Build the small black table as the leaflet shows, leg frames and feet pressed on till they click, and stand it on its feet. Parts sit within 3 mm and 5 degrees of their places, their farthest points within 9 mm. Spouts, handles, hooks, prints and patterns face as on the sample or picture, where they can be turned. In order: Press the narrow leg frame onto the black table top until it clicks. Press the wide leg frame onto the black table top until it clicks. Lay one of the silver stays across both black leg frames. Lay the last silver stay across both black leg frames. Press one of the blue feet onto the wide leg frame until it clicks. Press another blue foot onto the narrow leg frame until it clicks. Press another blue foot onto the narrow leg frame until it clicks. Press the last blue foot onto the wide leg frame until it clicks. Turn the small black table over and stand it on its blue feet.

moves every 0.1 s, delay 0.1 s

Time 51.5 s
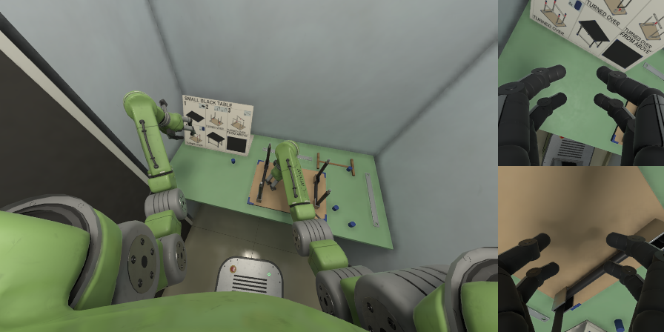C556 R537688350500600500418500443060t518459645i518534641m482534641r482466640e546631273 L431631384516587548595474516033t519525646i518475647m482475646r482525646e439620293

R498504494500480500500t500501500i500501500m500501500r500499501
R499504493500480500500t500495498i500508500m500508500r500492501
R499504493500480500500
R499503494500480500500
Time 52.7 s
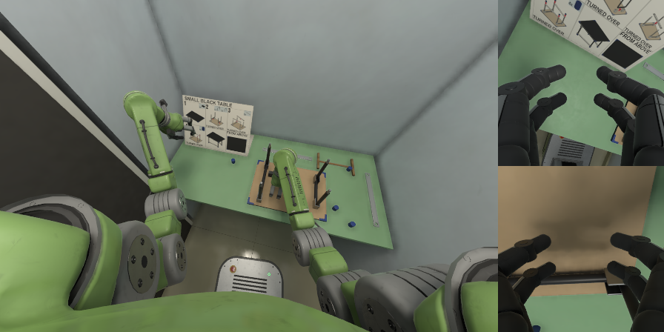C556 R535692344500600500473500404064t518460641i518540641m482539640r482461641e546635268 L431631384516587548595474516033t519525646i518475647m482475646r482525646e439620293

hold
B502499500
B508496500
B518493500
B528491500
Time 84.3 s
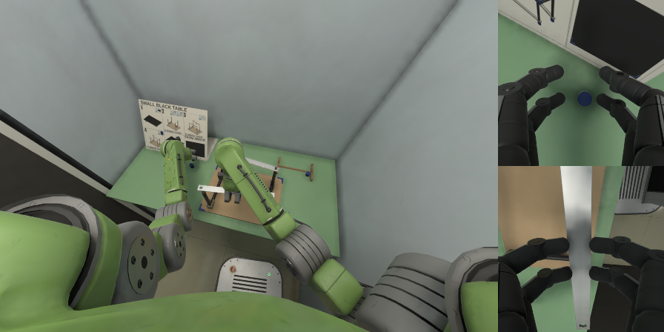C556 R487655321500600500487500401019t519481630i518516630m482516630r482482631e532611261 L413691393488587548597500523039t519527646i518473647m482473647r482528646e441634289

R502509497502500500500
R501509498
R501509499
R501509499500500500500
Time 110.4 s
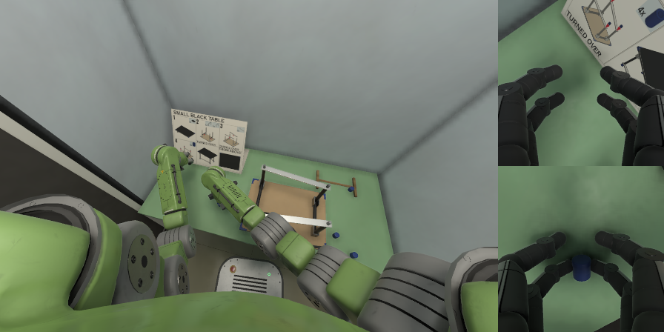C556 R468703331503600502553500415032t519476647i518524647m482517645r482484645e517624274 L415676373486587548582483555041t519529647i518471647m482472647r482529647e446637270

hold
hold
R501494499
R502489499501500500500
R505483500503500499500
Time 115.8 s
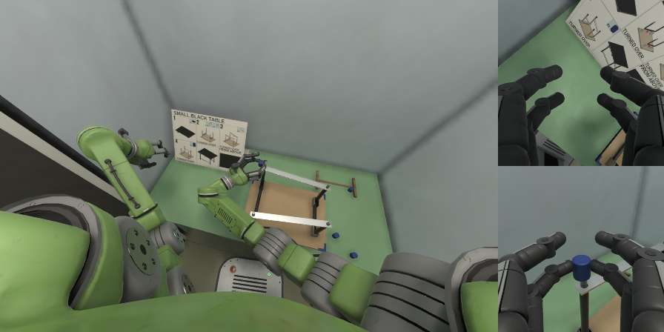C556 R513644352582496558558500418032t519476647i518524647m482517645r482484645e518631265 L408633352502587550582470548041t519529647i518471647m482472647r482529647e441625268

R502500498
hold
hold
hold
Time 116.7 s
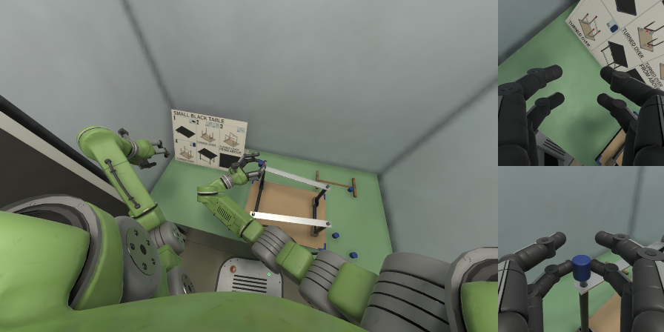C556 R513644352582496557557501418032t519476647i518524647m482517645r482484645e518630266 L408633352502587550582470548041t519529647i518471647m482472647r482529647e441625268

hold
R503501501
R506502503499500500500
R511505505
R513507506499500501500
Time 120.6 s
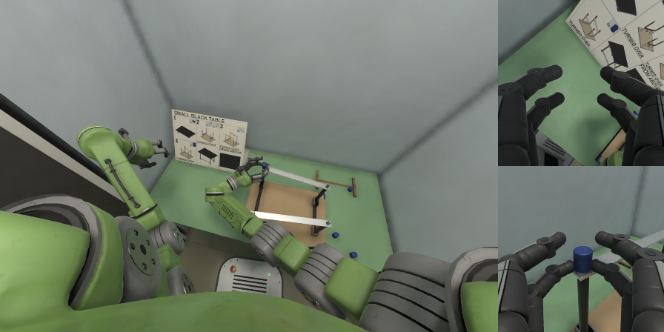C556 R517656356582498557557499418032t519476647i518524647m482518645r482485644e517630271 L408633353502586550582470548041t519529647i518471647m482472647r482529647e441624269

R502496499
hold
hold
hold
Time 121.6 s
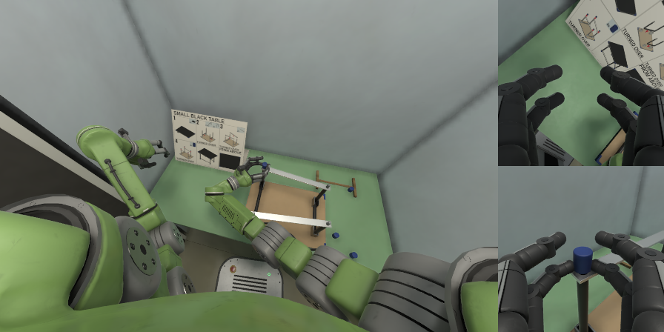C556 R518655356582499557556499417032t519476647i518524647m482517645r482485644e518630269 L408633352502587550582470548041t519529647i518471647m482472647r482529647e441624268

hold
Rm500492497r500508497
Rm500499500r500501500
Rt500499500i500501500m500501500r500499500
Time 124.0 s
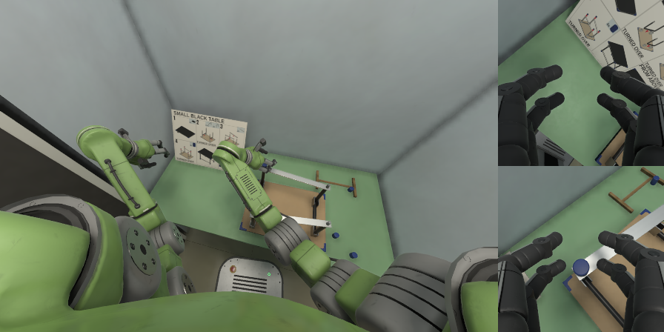C556 R521648357558571541557500418040t519472647i518528647m482527646r482473646e527625271 L408633352502586550582470548041t519529647i518471647m482472647r482529647e440625268

R504496501491500513500
R503497500494500509500
R502498499496500506500e502498507 Le500499501
hold
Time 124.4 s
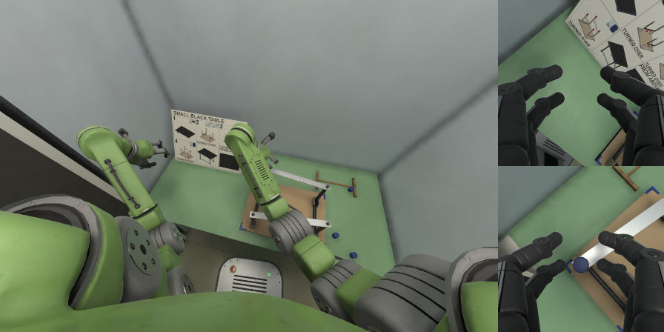C556 R521647358543585531558500418040t519472647i518528647m482527646r482473646e529621275 L408633352502587550582470548041t519529647i518471647m482472647r482529647e440625268

hold
hold
R501500499
Rt500503500i500497500m500498500r500502500
Rt500506500i500495500m500495500r500504500
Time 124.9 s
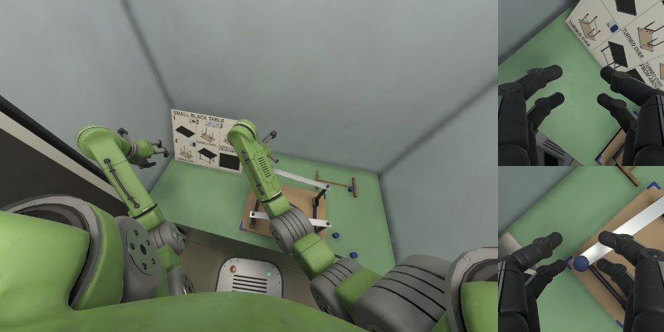C556 R521646358541586529558500418039t519472647i518528647m482527646r482473646e530621276 L408633352502587550582470548041t519529647i518471647m482472647r482529647e440624268

Ri500495500r500504500
Rt500506500i500495500m500495500r500504500
Rt500506500i500495500m500495500r500504500
Rt500506500i500495500m500495500r500504500
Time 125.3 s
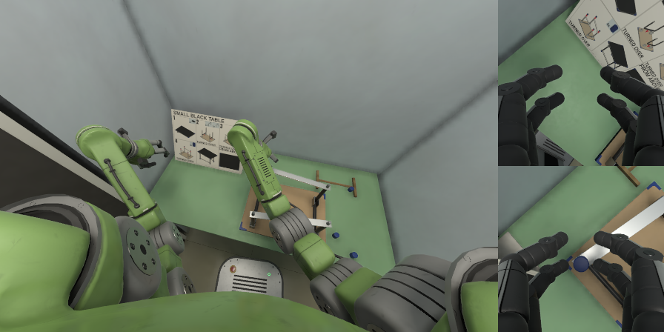C556 R521646358541586529558500418026t519479647i518522647m482522646r482477646e530621276 L408633352502587550582470548041t519529647i518471647m482472647r482529647e440624268

Rt500506500i500495500m500495500r500504500
Rt500506500i500495500m500495500r500504500
Rt500506500i500495500m500495500r500504500
Rt500506500i500495500m500495500r500504500
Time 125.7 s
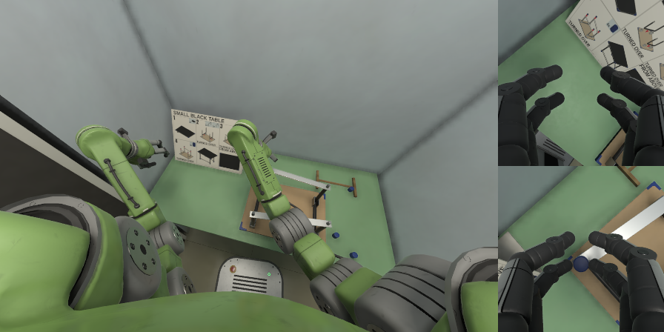C556 R521646358541586529558500418013t519487647i518516647m482516646r482482646e530621276 L408633352502587550582470548041t519529647i518471647m482472647r482529647e440624268

Rt500506500i500495500m500495500r500504500
Rt500506500i500495500m500495500r500504500
Ri500495500m500495500r500504500
Ri500494500m500495500r500504500
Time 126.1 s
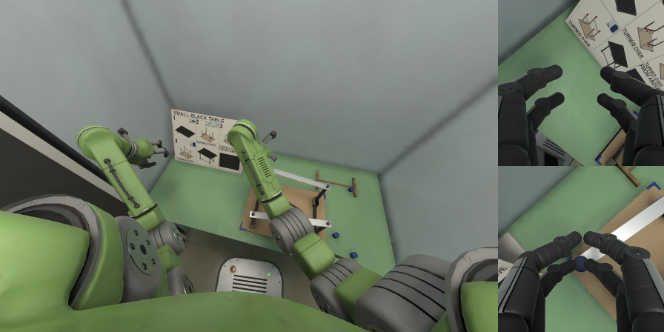C556 R521646358541586529558500418001t519494647i518511647m482511647r482486646e530621276 L408633352502587550582470548041t519529647i518471647m482472647r482529647e440624268

Ri500494499m500495500r500504500
Ri500495499m500496500r500504500
Ri500496499r500505500
Rr500505500
Rt500502499i500497499r500503500
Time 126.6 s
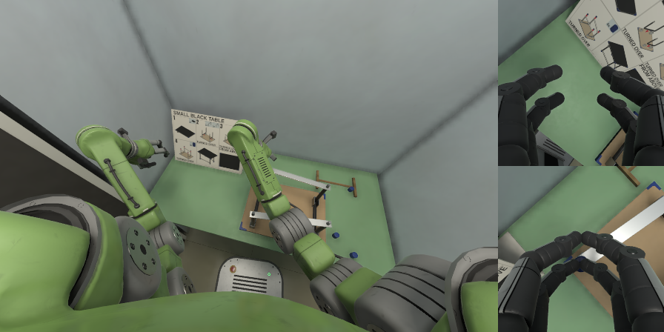C556 R521646358541586529558500418000t519494648i518508648m482506647r482491647e530621276 L408633352502587550582470548041t519529647i518471647m482472647r482529647e440624268

Rt500505498i500493497m500494498r500504498
hold
hold
Rt500504498
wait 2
R501502499m500495498
R501505499
R501510499i500494497
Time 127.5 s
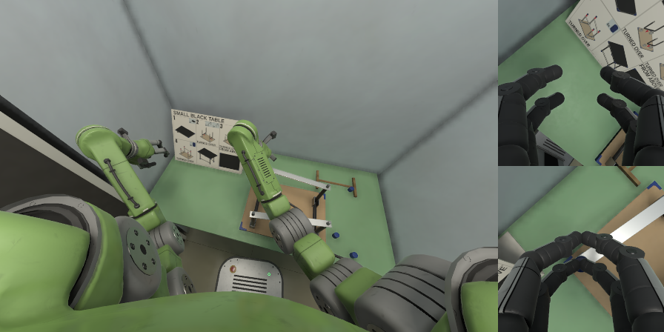C556 R521647358541586529558500418000t519495647i518507647m482504647r482492647e530621276 L408633352502587550582470548041t519529647i518471647m482472647r482529647e440624268

R501514499499501500500t500503498
R501515498
R501521498m500496498r500505498
R500523499
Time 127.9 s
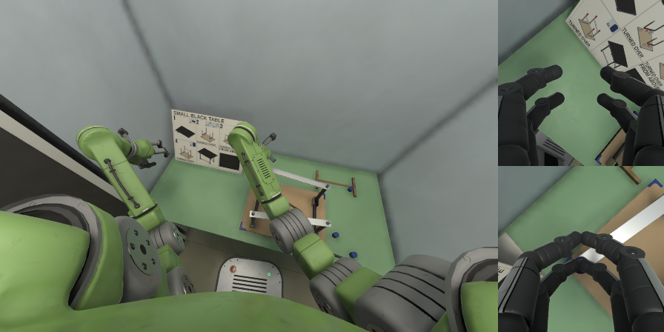C556 R522649359541586529557501418000t519494647i518507647m482504646r482491646e530622277 L408633353502586550582470548041t519529647i518471647m482472647r482529647e440624269

R500525499
R500525499
R500525499497499499500i500495498
Rt500503498
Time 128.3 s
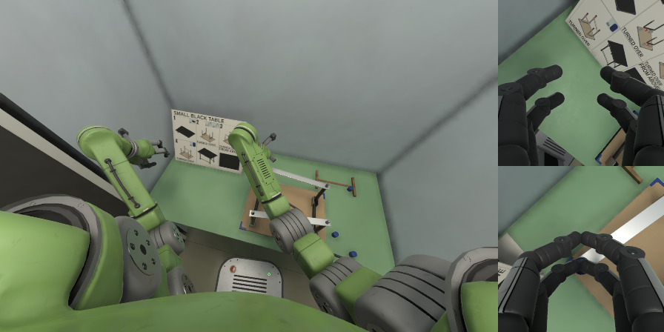C556 R521650360541586530557502418000t519494647i518507647m482505645r482491645e529622278 L408632353502586550582470548041t519529647i518471647m482472647r482529647e440624270

R500525498m500494500
Ri500496498
R500522498t500496499i500502499m500501501r500499501
R500518498t500485500i500514500m500513502r500489502
R500510498t500478500i500522500m500522502r500482502
R499500498499500499500t500482501i500520501m500524503r500480503
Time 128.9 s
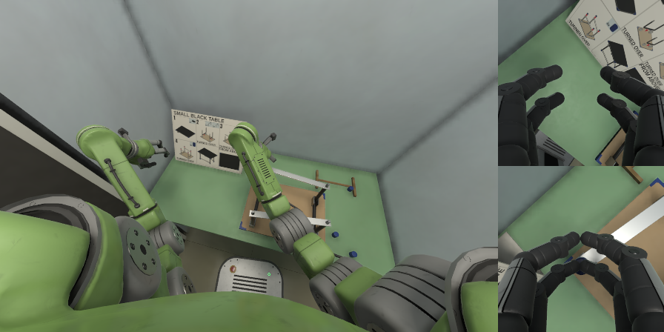C556 R521650360541587529557501418005t519489646i518510646m482505644r482491644e529622278 L408632353502586550582470548041t519529647i518471647m482472647r482529647e440624270

R499489497i500512500m500527504r500477504
R501481497i500504500m500523503
R501481497m500505501r500496501
R501487497t500501500m500497500r500502500
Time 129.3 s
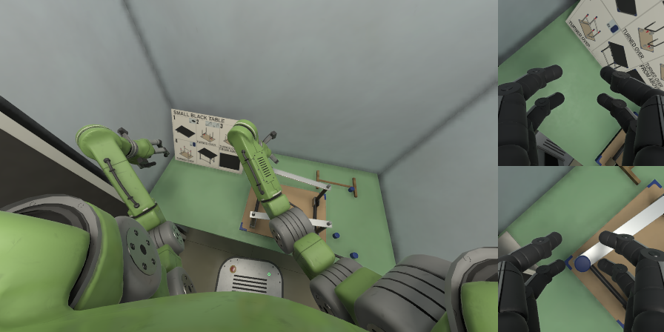C556 R521647358541587528557500418041t519471647i518528647m482528646r482472646e530620276 L408633352502587550582470548041t519529647i518471647m482472647r482529647e441624268

Rm500494500
R501498500
Ri500499500
hold
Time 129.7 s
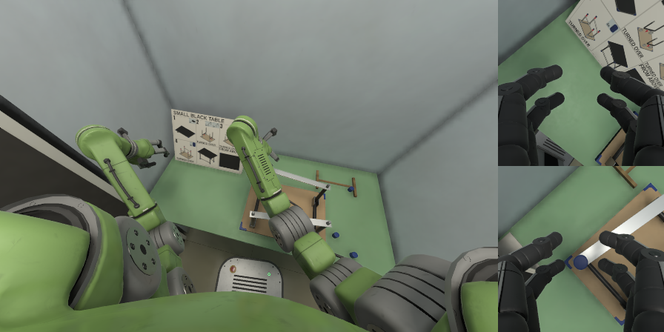C556 R521643358541586529557500418041t519472647i518528647m482528647r482472647e529619277 L408632352502586550582470548041t519529647i518471647m482472647r482529647e440624269

B499500500
B493500500
B481499500
B467498500
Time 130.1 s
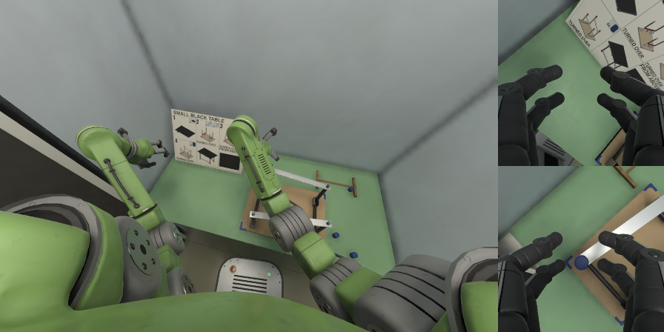C556 R521643358541586528557500418040t519472647i518528647m482528647r482472647e529618276 L408633352502587550582470548041t519529647i518471647m482472647r482529647e440624267

B454498500
B445498500
B439498500
B437497499
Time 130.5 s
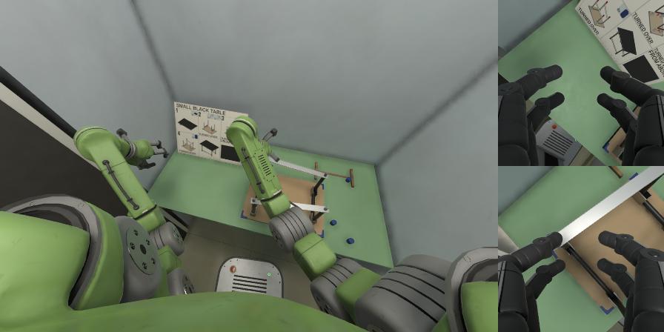C556 R521643356542586528557500418040t519472647i518528647m482528647r482472647e529619275 L408632350502587550582470548041t519529647i518471647m482472647r482529647e440624266

R501501502 B438497499
B443497500
B450498500
B461498500
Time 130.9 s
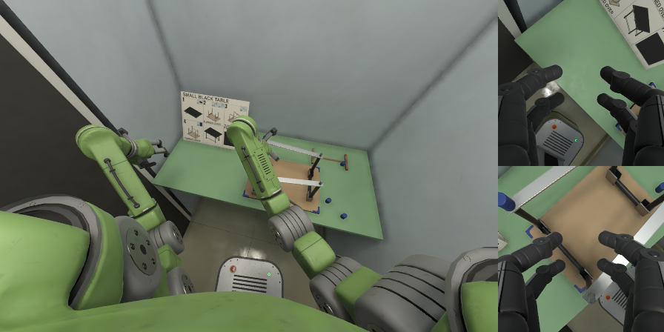C556 R521643359542586529557500418040t519472647i518528647m482528647r482472647e529619279 L408632353502586550582470548041t519529647i518471647m482472647r482529647e441624270

B473499500
B486499500
hold
hold
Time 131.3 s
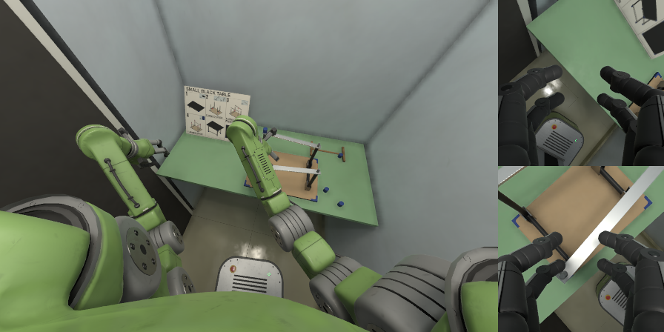C556 R521642359542586529557500418040t519472647i518528647m482528647r482472647e529619280 L408632353502586551582470548041t519529647i518471647m482472647r482529647e441624271

hold
hold
hold
hold
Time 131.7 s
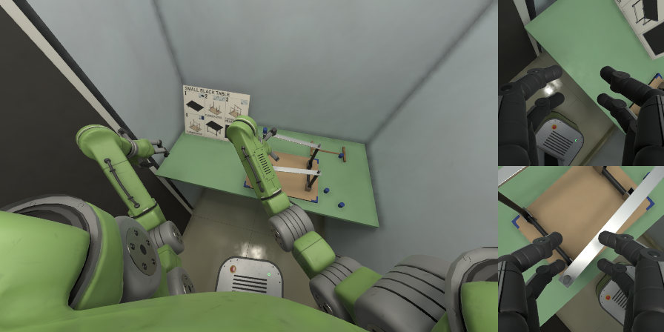C556 R521643358541587528557499418040t519472647i518528647m482528647r482472647e529618276 L408633352502587550582470548041t519529647i518471647m482472647r482529647e440624267

hold
hold
hold
hold
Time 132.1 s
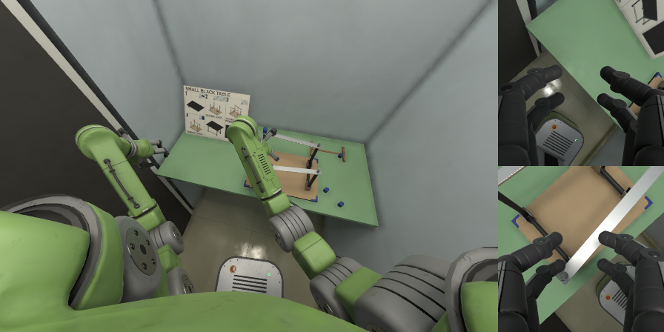C556 R521643358541586529557500418040t519472647i518528647m482528647r482472647e529619278 L408632352502586550582470548041t519529647i518471647m482472647r482529647e440624269

R502500499501501500500
R502499497501502501500
R504500496502505502500
R507501496504508503500
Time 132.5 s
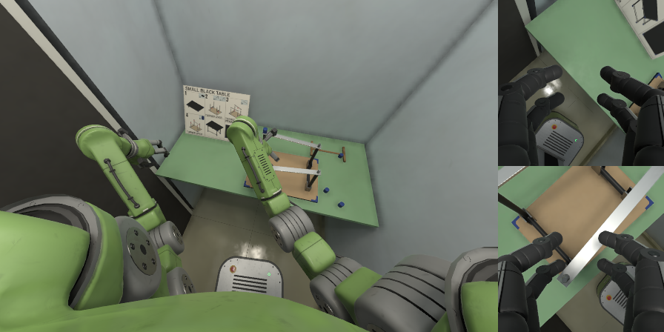C556 R522643358541586529556501417040t519472647i518528647m482528647r482472647e529619277 L408633352502587550582470548041t519529647i518471647m482472647r482529647e440624268

R510503496506511504500
R512503497507513505500
R513503496507515505500
R514503495508517506500
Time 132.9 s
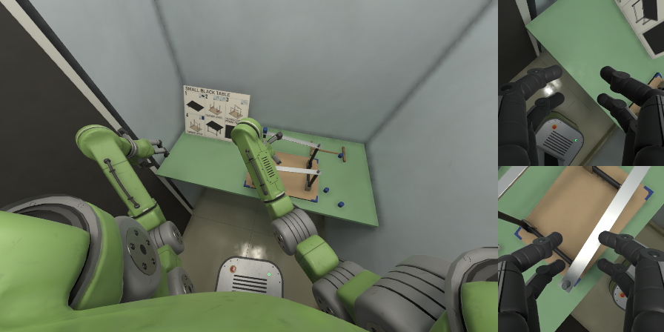C556 R525644357541586529542510410040t519472647i518528647m482528647r482472647e531620275 L408633352502587550582470548041t519529647i518471647m482472647r482529647e440624268

R514503495508517506500
R514501495508517506500
R515502495508517506500
R515502495508517506500
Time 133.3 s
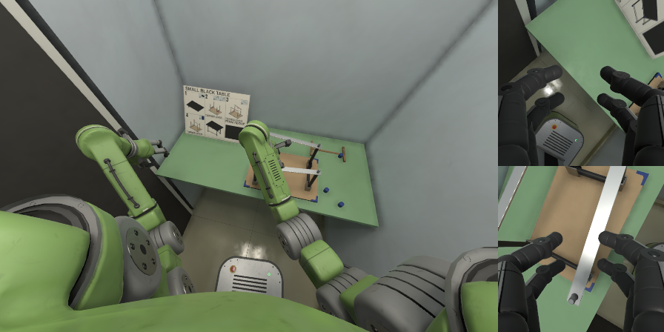C556 R531645355541587529517524404040t519472647i518528647m482528647r482472647e534621272 L408633352502587550582470548041t519529647i518471647m482472647r482529647e440624268

R515501495508517506500
R514500495508517505500
R515500495508517505500
R515500495508517506500
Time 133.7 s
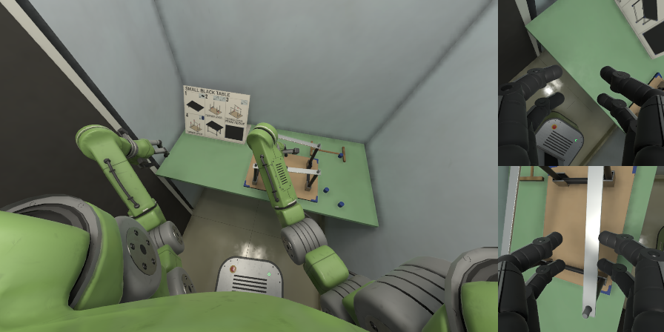C556 R536646354541587529491535407040t519472647i518528647m482528647r482472647e537623270 L408633352502587550582470548041t519529647i518471647m482472647r482529647e440624268

R515500494508516506500
R515500495508516506500
R515500495509517506500
R514499495509517506500
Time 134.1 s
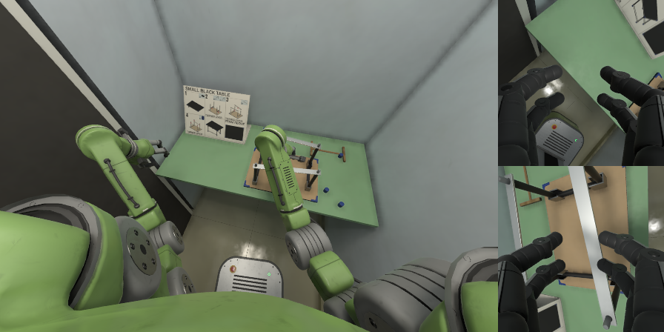C556 R543646352540587529466544417040t519472647i518528647m482528647r482472647e540624267 L408633352502587550582470548041t519529647i518471647m482472647r482529647e440624268

R514500495508517506500
R515499495508517506500
R515499495508517506500
R515499495508517506500
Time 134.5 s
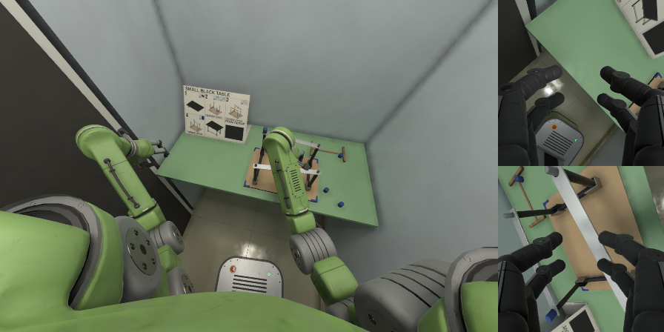C556 R548646350540586530442549435040t519472647i518528647m482528647r482472647e543624264 L408633352502587550582470548041t519529647i518471647m482472647r482529647e440624268

R515499495508517506500
R515499494508517506500
R514499494508517506500
R514499495508517506500
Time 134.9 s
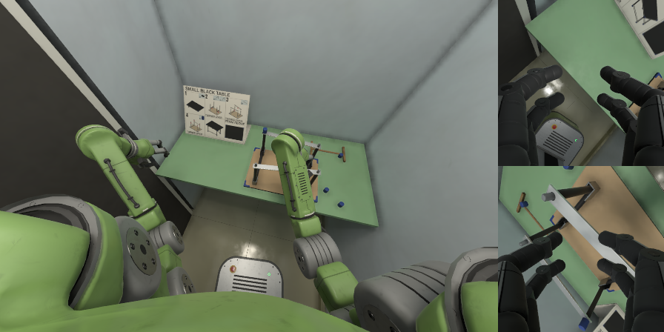C556 R554646348540586530424550458040t519472647i518528647m482528647r482472647e545625261 L408633352502587550582470548041t519529647i518471647m482472647r482529647e440624268

R514499495508516506500
R515499495508516506500
R514499495508517506500
R515498495508517506500
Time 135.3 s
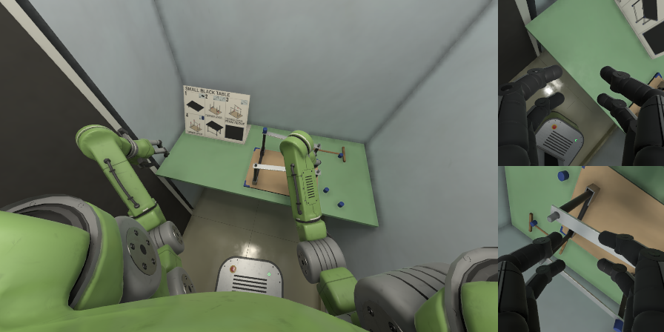C556 R560646347540586531414547481040t519472647i518528647m482528647r482472647e547625259 L408633352502587550582470548041t519529647i518471647m482472647r482529647e440624268

R515499495507517506500
R514499495508517506500
R514499495508517506500e503503496
R515499495508517506500e503503496
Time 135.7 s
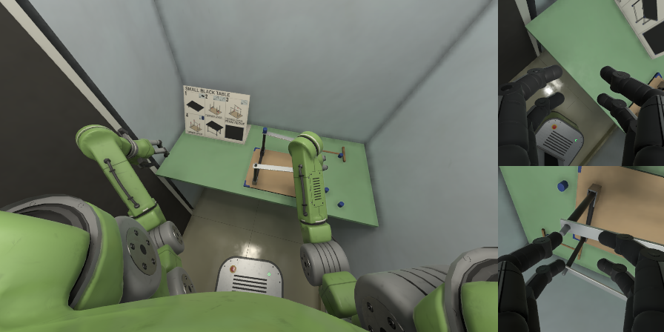C556 R566646345540586531408538512040t519472647i518528647m482528647r482472647e548625257 L408633352502587550582470548041t519529647i518471647m482472647r482529647e440624268

R514499495508516506500e503501496
R514499495508516506500e503500496
R514500495508517507500e503501496
R515500495508517507500e503500496
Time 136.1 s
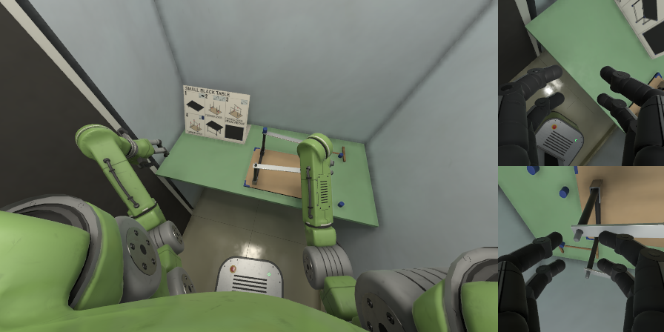C556 R572645343540586531412526539040t519472647i518528647m482528647r482472647e550625255 L408632352502587550582470548041t519529647i518471647m482472647r482529647e440624269

R515500495508517506500e503500496
R514500495507517506500e502501497
R514500494507517506500
R514500495508516506500
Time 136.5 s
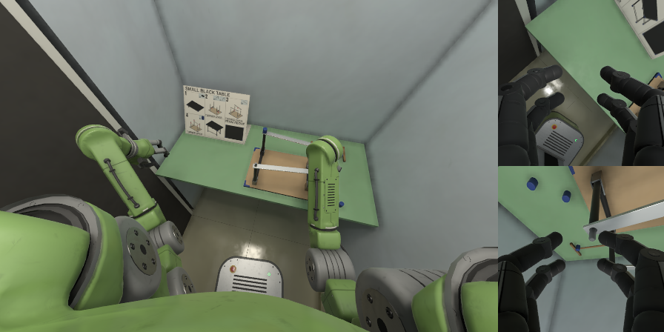C556 R577646342539587531421514560040t519472647i518528647m482528647r482472647e551626253 L408632352502587550582470548041t519529647i518471647m482472647r482529647e440624269

R512500496507513505500
R508500497504510503500
R504500497502505501500
hold
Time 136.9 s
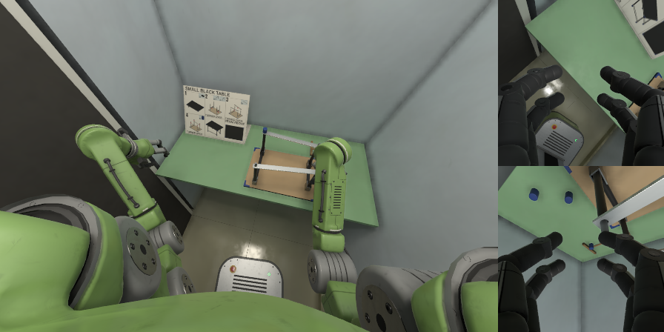C556 R583646340539587531436501577040t519472647i518528647m482528647r482472647e552626252 L408632352502586550582470548041t519529647i518471647m482472647r482529647e440624269

R500500499500500500500
hold
hold
hold
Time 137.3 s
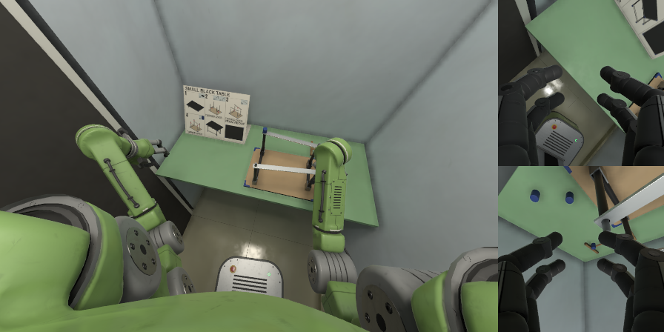C556 R583646340539587531437500578040t519472647i518528647m482528647r482472647e552626252 L408632352502587550582470548041t519529647i518471647m482472647r482529647e440624269

hold
R504499498502503502500
R507500497504507503500
R510501496506512504500
R513502495507516506500
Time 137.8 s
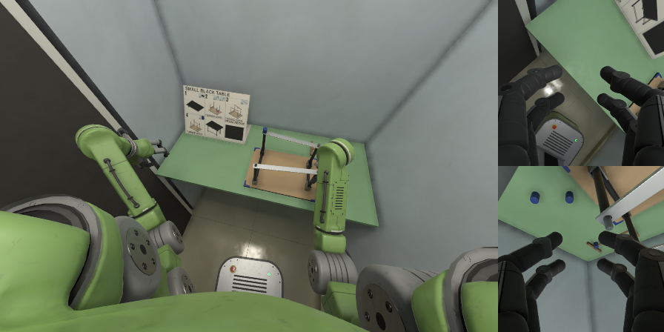C556 R585646340539587532443496582040t519472647i518528647m482528647r482472647e552626251 L408632352502587550582470548041t519529647i518471647m482472647r482529647e440624269

R514502495508517507500
R514502495508517506500
R514502495508517506500
R514503495508517506500
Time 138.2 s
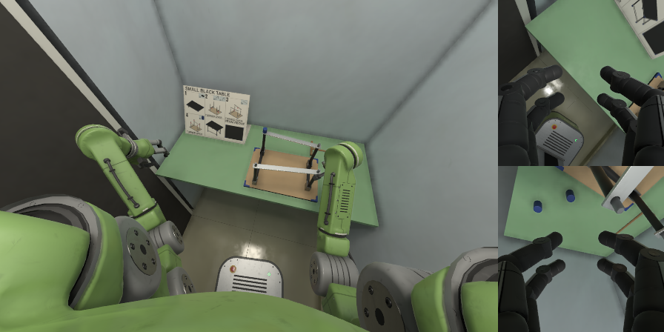C556 R591647338539587532466481592040t519472647i518528647m482528647r482472647e553626250 L408632352502587550582470548041t519529647i518471647m482472647r482529647e440624269

R514504495508517507500
R513504495507517507500
R513504495507517506500
R513504495508516506500
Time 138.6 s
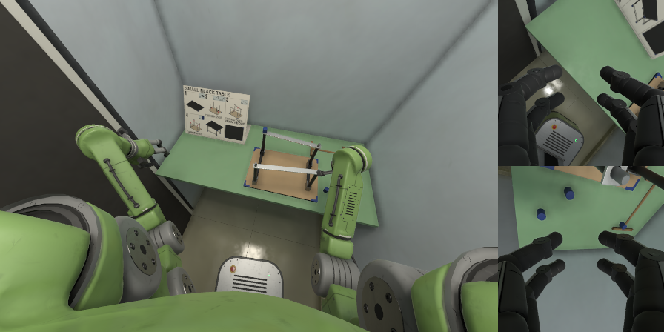C556 R596649336538587531493469595040t519472647i518528647m482528647r482472647e554626249 L408632352502586550582470548041t519529647i518471647m482472647r482529647e440624269

R513505495508517506500
R513505495508517506500
R513506495508517506500
R512507496508517506500
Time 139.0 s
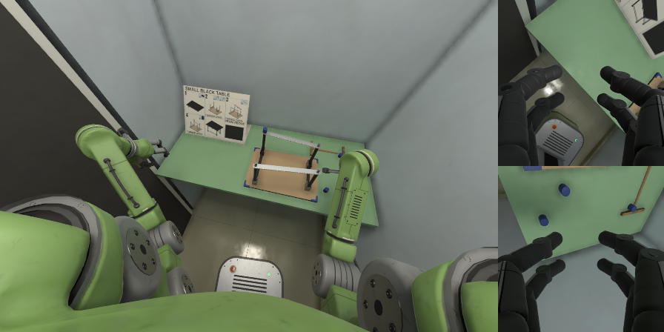C556 R602651335538587532519459589040t519472647i518528647m482528647r482472647e554626248 L408632352502586550582470548041t519529647i518471647m482472647r482529647e440624269

R511508496508516507500
R511508496508516507500
R511508495507517506500
R511508496507517506500
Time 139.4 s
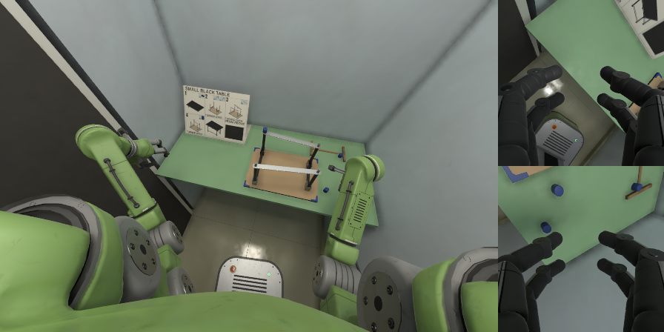C556 R606655334538587532544452576040t519472647i518528647m482528647r482472647e554627247 L408632352502587550582470548041t519529647i518471647m482472647r482529647e440624269

R510509496508517506500
R510510496508517507500
R509511496508517507500
R509510497508517506500
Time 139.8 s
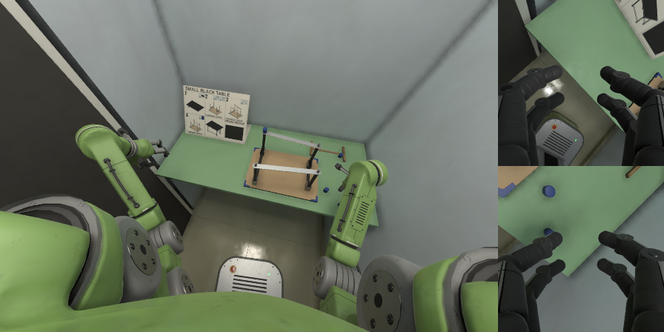C556 R611659332537587532566450556040t519472647i518528647m482528647r482472647e555627246 L408632352502587550582470548041t519529647i518471647m482472647r482529647e440624269

R508511497508517506500
R508511497508516506500
R507512496507516507500
R507512497507517507500
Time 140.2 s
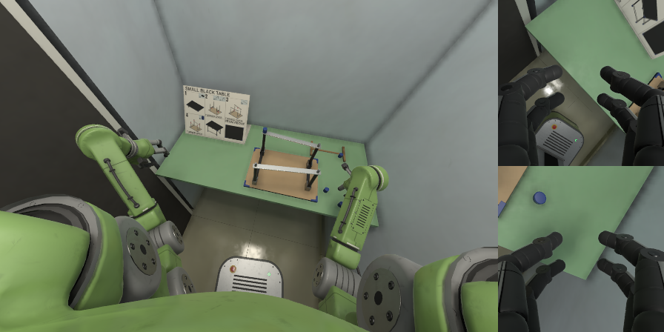C556 R614664331538587533582452532040t519472647i518528647m482528647r482472647e555628245 L408632352502587550582470548041t519529647i518471647m482472647r482529647e440624269

R506512498508517506500
R506512497508517506500
R506513497508517507500
R505513498508517507500
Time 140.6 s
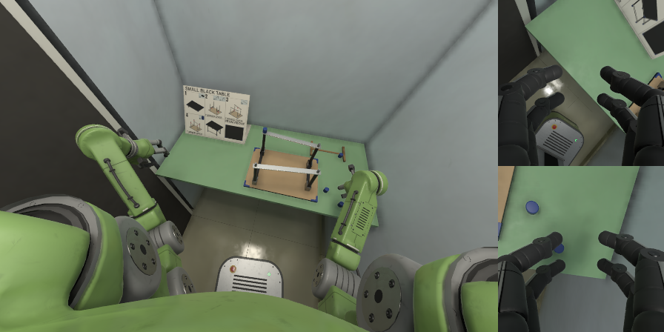C556 R617670330537587533591459504040t519472647i518528647m482528647r482472647e555629245 L408632352502587550582470548041t519529647i518471647m482472647r482529647e440624269

R504513498507516506500
R505512498507516506500
R504513498508517507500
R503514498508517507500
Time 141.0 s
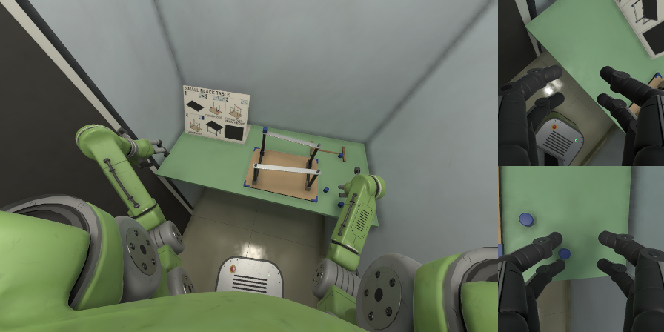C556 R619675330537587533592469478040t519472647i518528647m482528647r482472647e555630244 L408632352502587550582470548041t519529647i518471647m482472647r482529647e440624269

R503514498508517506500
R503513498507517506500
R503514498507517507500
R502513499508516507500
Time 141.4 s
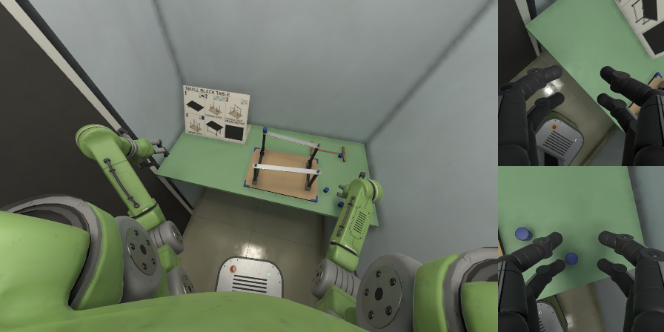C556 R620682330537587533586482452040t519472647i518528647m482528647r482472647e555631244 L408632352502586550582470548041t519529647i518471647m482472647r482529647e440624269

R502513499507515506500
R502512498507515506500
R502509498506512505500
R501507499504509504500
